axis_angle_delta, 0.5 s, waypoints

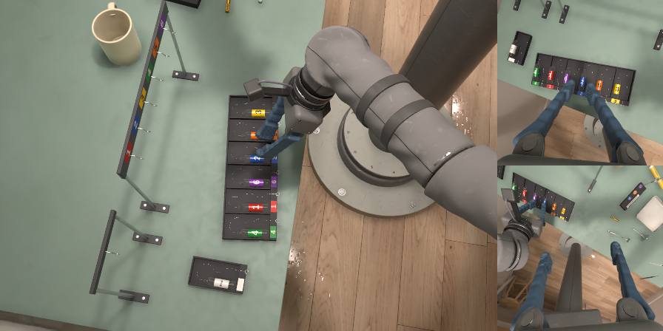R 400 -115 341, 0 0 -100, 3 -100 0, 124. L 522 48 89, 43 -4 -90, -47 -87 -18, 23. Camera 681 307 906, -13 -28 -95, -87 49 -3

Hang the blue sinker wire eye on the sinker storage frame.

right position: 0.0 0.0 0.0
left position: 2.6 -1.4 -6.5; rotation: 0.03 -0.67 -0.74 4.5
